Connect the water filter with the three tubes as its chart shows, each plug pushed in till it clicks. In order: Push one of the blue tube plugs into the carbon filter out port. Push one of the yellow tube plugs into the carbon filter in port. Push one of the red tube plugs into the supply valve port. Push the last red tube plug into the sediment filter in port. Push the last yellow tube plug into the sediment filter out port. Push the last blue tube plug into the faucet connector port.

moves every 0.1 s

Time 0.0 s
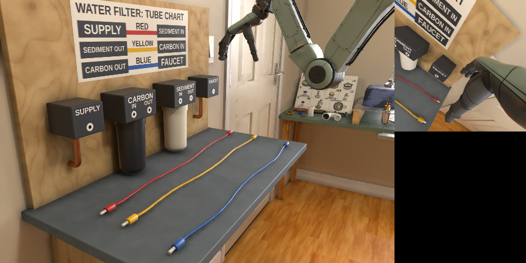C517 R538520562500600500412500548115t519487648i527625649m505626650r484626645e603531513

hold
B500500501
B499500505
B498500511
B497500516
B497500521
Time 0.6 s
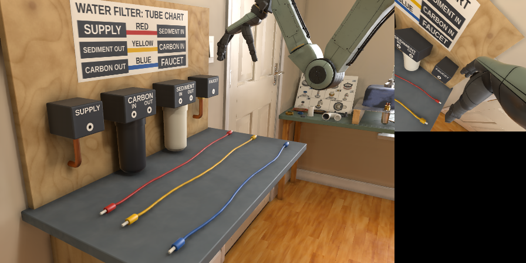C517 R536520558500600500411500545115t519487648i527625649m505626650r484626645e602531511

R500500499 B496500526
B495500531
B494500536
R500499499 B494500540
B493500544
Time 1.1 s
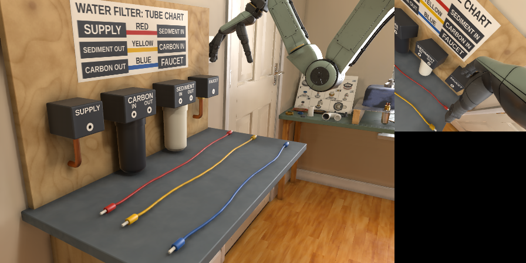C517 R528520542500600500406500534115t519487648i527625649m505626650r484626645e600531503

B493500548
B492500552
B491499555
R500500499 B490499558
B490499560
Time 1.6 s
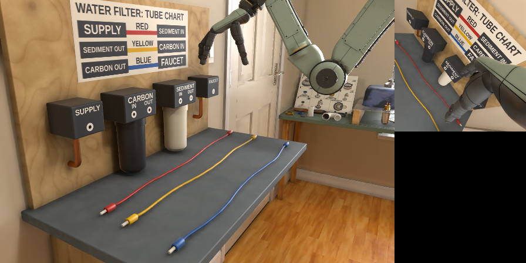C517 R520520513500600500401500514115t519487648i527625649m505626650r484626645e598531490

B490499563
B490499565
B489499567
B489499568
B489499569
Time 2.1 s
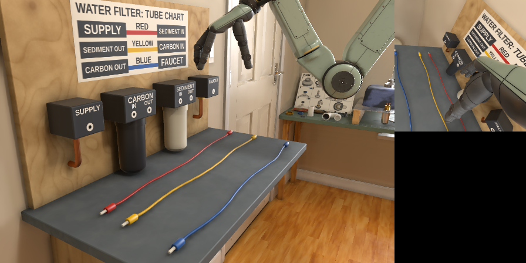C517 R518520476500600500401500489115t519487648i527625649m505626650r484626645e599531473

B489499569
B489499570
B489499570
B489499569
B489499567
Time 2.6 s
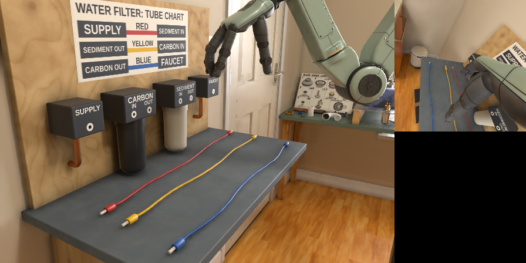C517 R526520438500600500407500463115t519487648i527625649m505626650r484626645e605531456

B489499566
B490499565
B490499562
B491499560
B491499557
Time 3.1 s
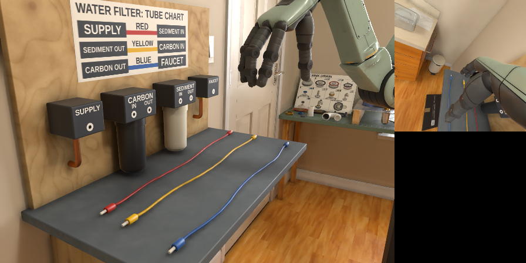C517 R543520406500600500419500442115t519487648i527625649m505626650r484626645e615531443

B492499554
B492499550
B492499547
B493499543
R500500501 B494499538
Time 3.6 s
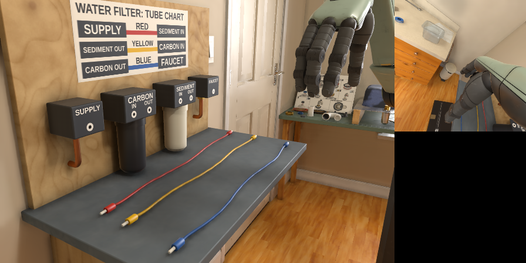C517 R560520384500600500431500427115t519487648i527625649m505626650r484626645e624531434

B495499534
R499500500 B496499529
R499500500 B496499525
B497499520
R500500501 B498499515
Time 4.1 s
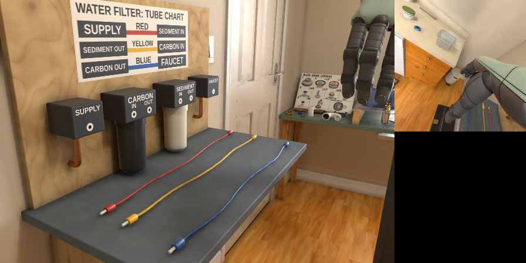C517 R572520374500600500440500420115t519487648i527625649m505626650r484626645e630531431

R499500501 B499499510
hold
B504499499
R500500500 B512499495
B522499492
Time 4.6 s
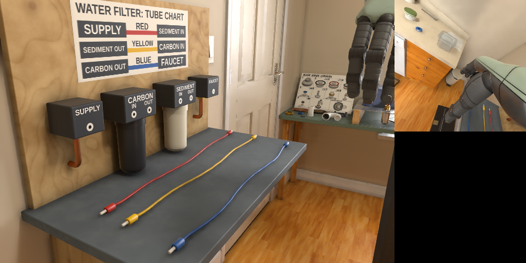C517 R571520373500600500440500420115t519487648i527625649m505626650r484626645e629531429

B532499491
B540500489
B547500486
B553499481
B557499478
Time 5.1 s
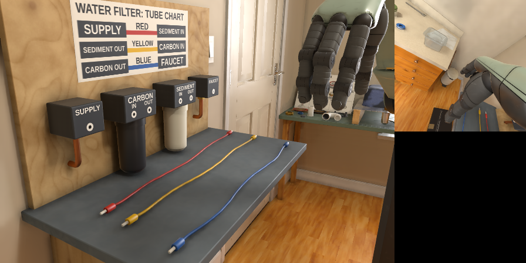C517 R549520363500600500434500425115t519487648i527625649m505626650r484626645e611531415

R499500501 B559499478
B558500477
B556500477
B553500477
B548500478
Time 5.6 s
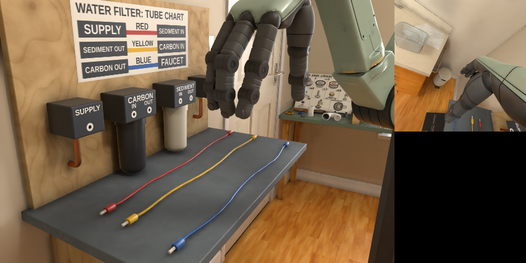C517 R519520352500600500427500431115t519487648i527625649m505626650r484626645e586531398

B542500481
B534500484
R501499500 B524500488
B514500493
hold
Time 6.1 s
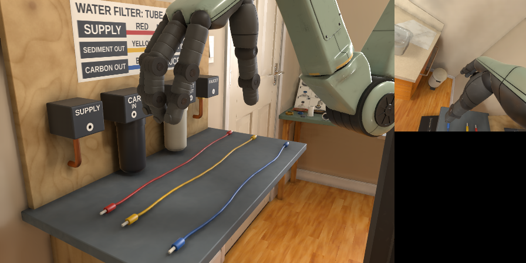C517 R503521346500600500424500435115t519487648i527625649m505626650r484626645e572530390

hold
hold
hold
hold
hold
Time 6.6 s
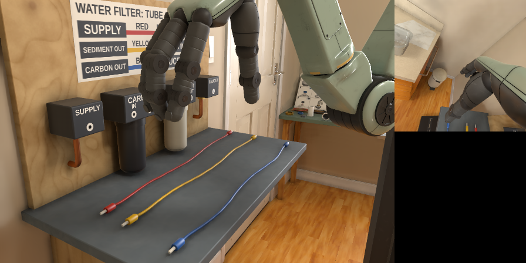C517 R503520347500600500424500435115t519487648i527625649m505626650r484626645e572530390

hold
hold
hold
Ri498500500m500489500r500496501
Ri496500500m500459491r499473498
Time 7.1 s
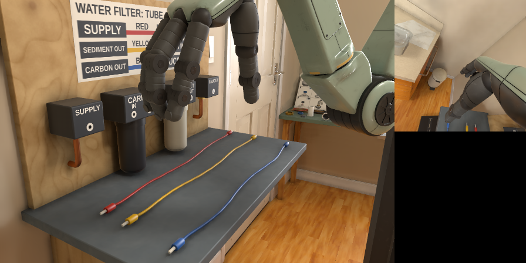C517 R503520347500600500424500435115t519487648i527625649m505624650r484626646e572530390

Ri494500499m501435465r501432476
Ri494500499m503442446r503429446
Rm501468455r504454439
Rm501491474r502487458
Rm501499490
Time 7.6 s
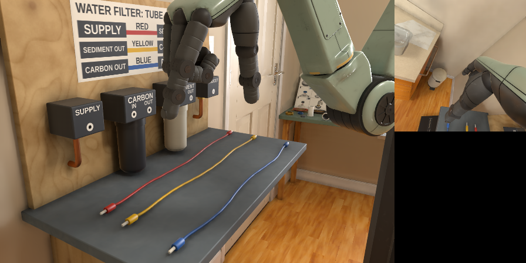C517 R503520347500600500424500435083t520487647i520625648m507553595r487548585e572530390

Rm500500495r500500495
Rr500500498
hold
hold
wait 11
R502503503497502500500t500502501i500491502
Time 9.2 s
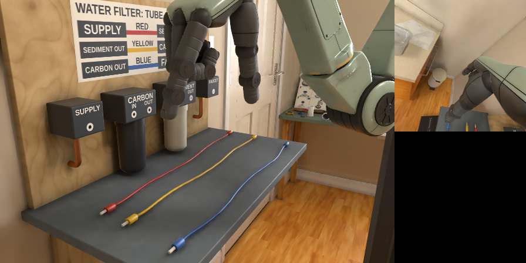C517 R503520347500600499424500435083t520487647i520625648m507553590r487548580e572530390

R504507507494505499500t500506501i500488502
R506510511492508499500t500509501i500486501
R507513514490511499500t500511501i500488500
R507517516488513499500t500509501i500489500
R507521518487514498500t500506499i500489495
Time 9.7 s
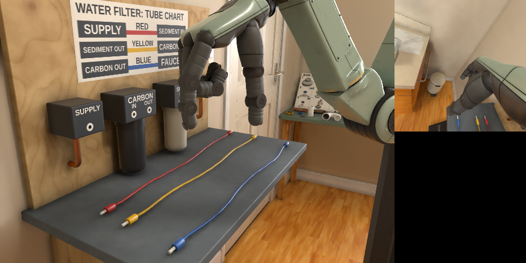C517 R507527354500598481413491452059t520500650i520604650m507553590r487548580e585537398

R505524519488515498500t499505498i500489489
R503527520490516498500t500507499i502490484
R502530521491516499500t500509499i502491485
R500532522491517499500t500509495i502491491
R498534523492517498500t501511489i502491497
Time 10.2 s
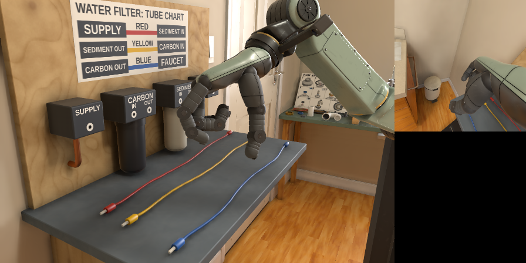C517 R507543364495593463402488483038t520512646i522587631m507553590r487548580e608542406

R496536524493517498500t502511482i501494499
R494539525494518498500t502511485i501495500
R492541525496519498500t501510491i500495500
R491542525497519498500t501510497
R490543525497519498500t500508499i500497500
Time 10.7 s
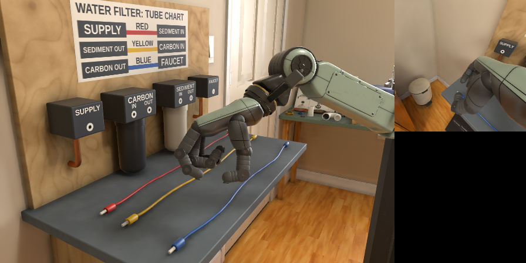C517 R503565378485589456402493518017t522529629i523579631m507553590r487548580e623543408

R489544525497519497500
R489544524498518497500
R489539522499516497500t500501500
R490533519500514498500
R491526515500511498500t500502500
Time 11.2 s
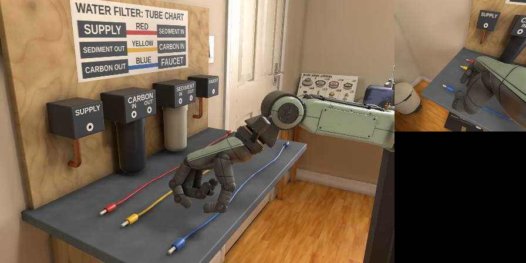C517 R497586390478588458411499546013t522533629i523578631m507553590r487548580e625543408

R493520511500509499500t500500499i500498499m500500499
R496510506t501502499i501496499m500500497r500501498
Rt501500500i500499500m501500500r500501500
R500500500t500502499i500498499m500500499r500500499
R500500500501500499500t500500501i500502501m500500502r500500501
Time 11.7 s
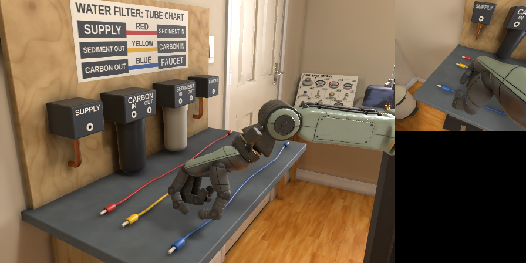C517 R496590392476588459414500551010t522535628i524576630m508552588r487549579e624543408

hold
Rt500500501i500502501r500500501
R499501499
R496505493500501500500
R492509487500502501500
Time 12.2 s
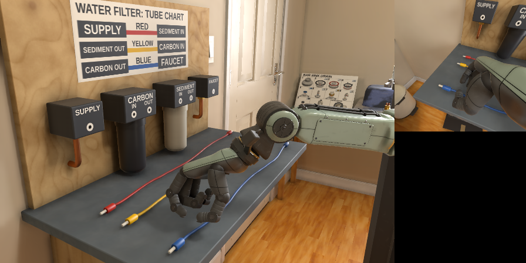C517 R495591390476588460415500552011t522535629i524578631m508552590r487549580e623543408

R490511484500502501500
R490512485500502500500
R492512488
R494512490500501500500
R496511493
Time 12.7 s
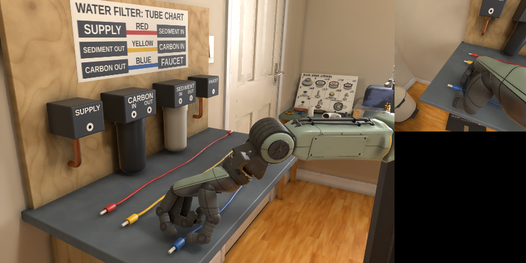C517 R490598383474588461416500555011t522535629i524578631m508552590r487549580e617543408

R498510496
R499508498
R499506499
R500504500
R500504500
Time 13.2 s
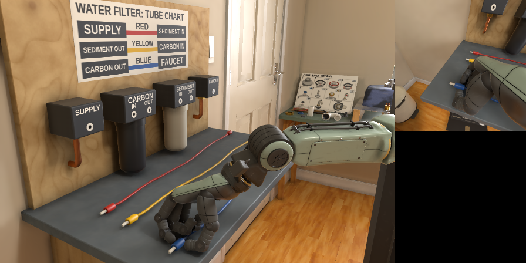C517 R489600382474588461416500554010t523536628i524578631m508552590r487549580e616543407

hold
Rt499499501i499500500
Rt499501501i499498500
Rt499505500i500495500
hold
Ri501495500
Ri500495500
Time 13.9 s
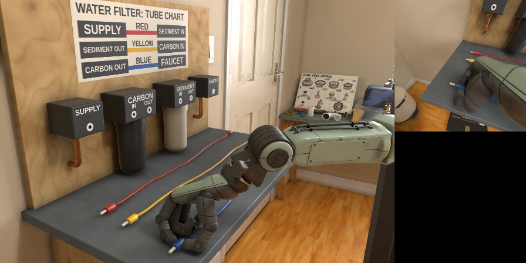C517 R489600382474588461416500555004t523540628i524572631m508552590r487549580e616543407

hold
Rt500500499i501497499m500500499
R501503500t501508496i502490495m500500497r500500497
R501499500t501516493i503483491m500500496r500500496
R500492500t501518492i503482490m500500496
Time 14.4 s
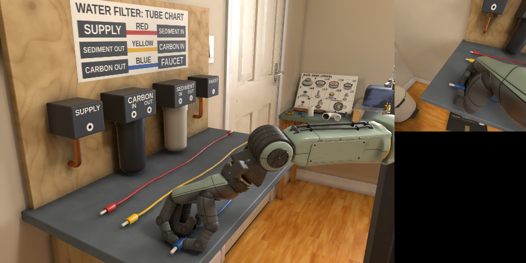C517 R490600382474588461416500555001t522540628i527568630m508552586r487549577e616543407

R498484501500501501500t501517493i502484492m500500496r500500497
R497480502499503501500t502513494i500488494m500500496r500500497
R494482503499506502500t502508497i499493497m500500496r500500497
R490485503498508503500m500500496r500501497
R487488503498510504500m500500496r500501497
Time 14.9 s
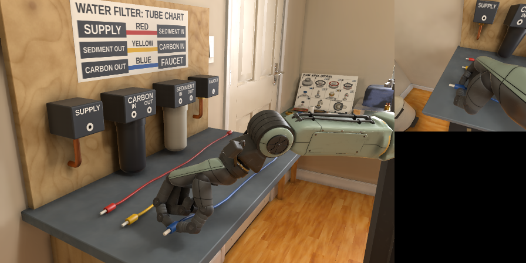C517 R486591384467586462422498563001t522540628i524568630m508553580r487549572e615543407

R485490504498512504500m500500496r500501497
R484490506497514505500t501509496i502491495r500501497
R483488507497515506500m500501498r500501497
R481487506497516506500i502492495m500501498
R480487506496517506500t502510495i502490494r500501498
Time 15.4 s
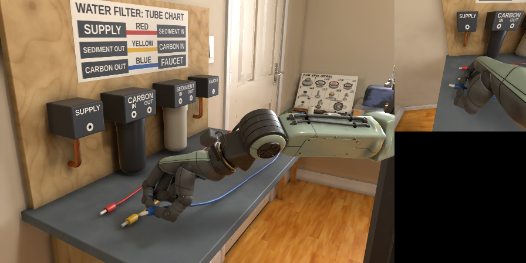C517 R475584388448580469443496582001t521540628i525568630m508554576r486551568e609543405

R480486507496517506500t502512494i502488493
R481486509497517506500t502514493i502487492
R483486512498518506500t502516492i502485491
R485485515498518505500t502515493i502486492
R488485521498518504500
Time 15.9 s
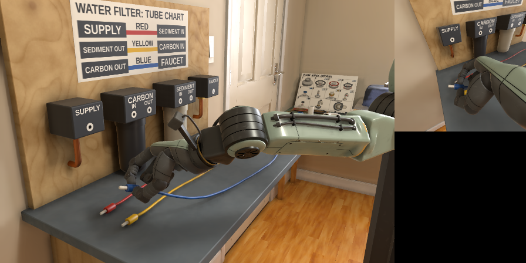C517 R465575395432572484474496596000t520541628i533565629m508554575r486551567e598541401

R490485527499519503500t503518490i497486491
R495485534500519502500t506519490i494489493
R499484540500518501500t507520489i494486492
R505485545501517499500i499483490
R508486548502516498500
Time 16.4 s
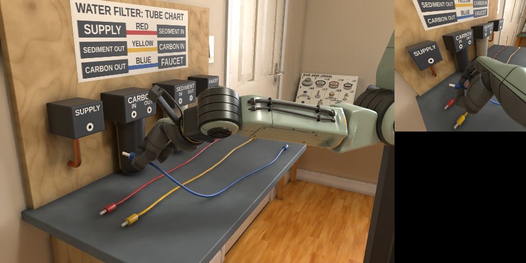C517 R465567417429570508507496600001t520541628i525568630m508554575r486551567e590539401

R512488550503514497500
R514489550503512496500
R515490549503512496500
R516490549503511496500
R516490548503510495500
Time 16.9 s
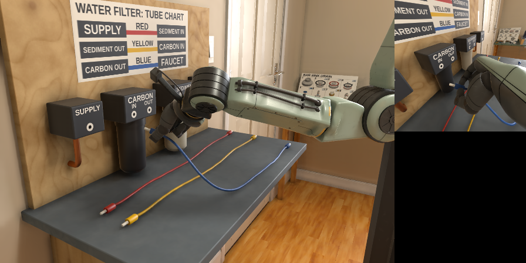C517 R473561445438574526528490595001t521541628i525568630m508554575r486551567e588538405

R515491545503510495500
R512492539503509496500
R510494533503508497500
R508495525502506498500
R506496518501504498500t504516492i503484491m500501500
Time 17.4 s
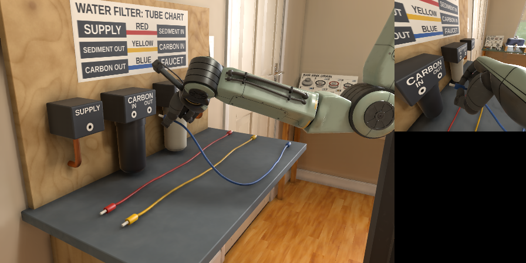C517 R480558464447576537540485590001t521541628i525568630m508554575r486551567e585538409

R504498510501503499500t503512495i502488494m500501499r500501499
Rt502510496i501490495
Rt502510496
Rr500500501
hold
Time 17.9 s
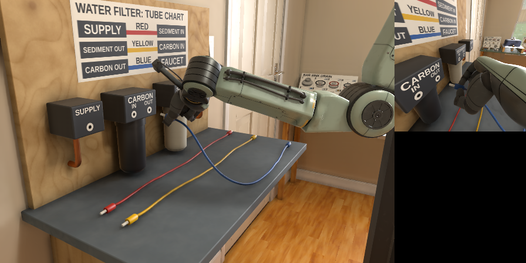C517 R480558466448576538542484589002t521540629i524568631m508555575r486552567e585537410

hold
hold
hold
hold
hold
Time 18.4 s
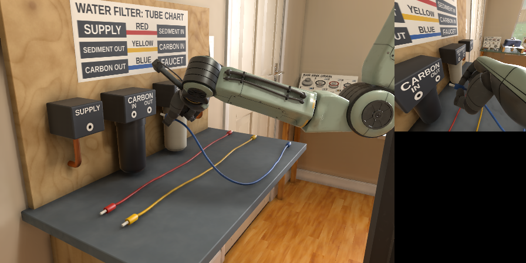C517 R480558466448576538542484589002t521540629i524568631m508555575r486552567e585537410

hold
hold
hold
hold
hold
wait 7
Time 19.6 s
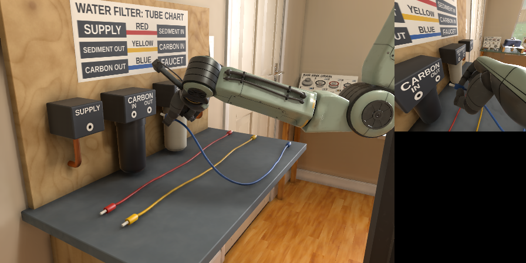C517 R480558466448576538542484589002t521540629i524568631m508555575r486552567e585537410

hold
Rt501510496i502490495m500500501
hold
hold
hold
hold
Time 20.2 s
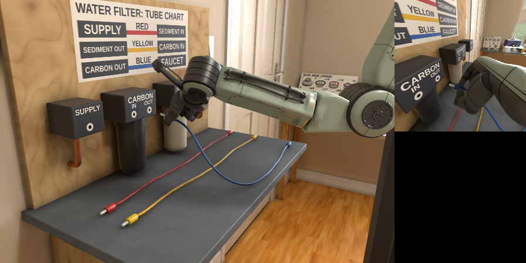C517 R480558466448576538542484589002t521540629i525567631m508555575r486552567e585537410

hold
hold
hold
R497498501500502497500
R494497502499505495500
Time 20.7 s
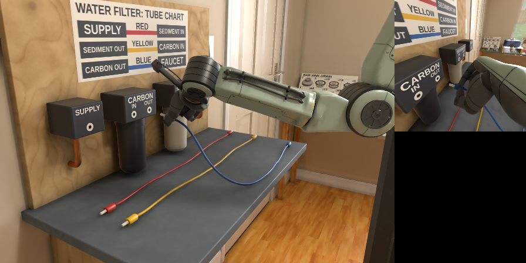C517 R480557466450577539543483589002t521540629i525568631m508555575r486552567e583537410

R492496502498507493500t500511495i502489494
R491495502498508491500t500510495i502490494
R491495502498509491500t501511495i503489493
R492495502498509491500t501510496i502489494
R492495502499508491500t502512495i502488493
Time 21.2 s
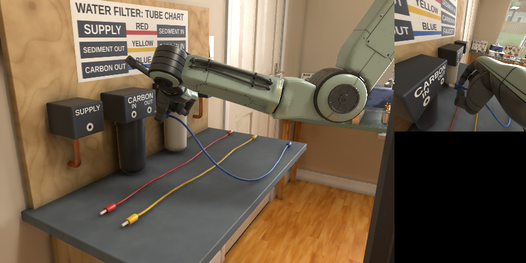C517 R476555467468585543553479582002t520540629i526568631m508555575r486552567e566529411

R492495503499507492500t502514494i501487492
R494497502498506494500t502513494
R495497502498505495500t502511495i502489493
R496498503t502510496i502489494
R495499503i502490494
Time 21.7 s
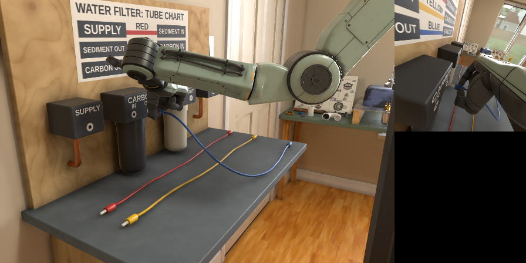C517 R473554469482588543559474577002t519540629i524568631m508555575r486552567e554521412

R495500503
R495499503
R496500502
R496500502
Ri502488493
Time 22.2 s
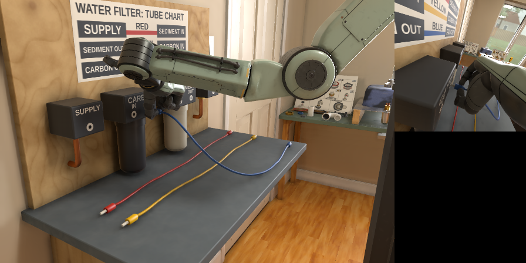C517 R471554470482588543559475577002t520540629i524568631m508555575r486552567e552519413

Rt502513494i503487492
Rt502515493i503485491
Rt502516492i504483489
Rt502518491i502482488
Rt503519490i502480487
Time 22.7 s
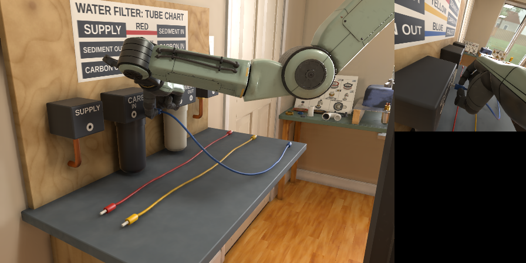C517 R471554470482588543559475577001t519541629i525568631m508555575r486552567e552519413

Rt502515492i503483489
Rt502511495i503486492m500500499r500500499
R498500501t502514493i502484490
R495500501t502516492i500483489m501500500r500499500
R492500501t504518490m500500501r500500501
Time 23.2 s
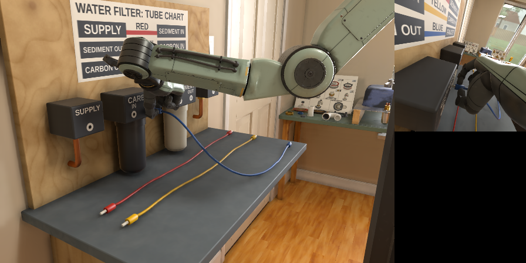C517 R470554471482588543559475577000t517542629i528567631m508555575r486552566e551518413

R492500502t506519490i500481487
R492500503i503480486
R493500504
R492500504
R491500504
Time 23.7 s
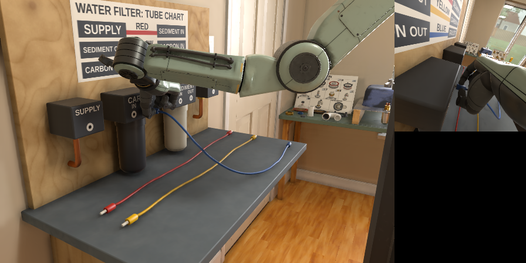C517 R468554472482588543559475577000t517542628i525568632m508555576r486552567e549516414

R490500504
R492501504
Rt508519490i503480487
hold
hold
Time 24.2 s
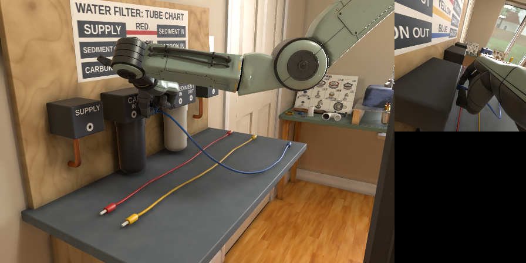C517 R467554472482588543559475577000t516542628i525568632m508555576r486552567e548515414

R495501503
R498501502
R499501501
R501501500
R501500500
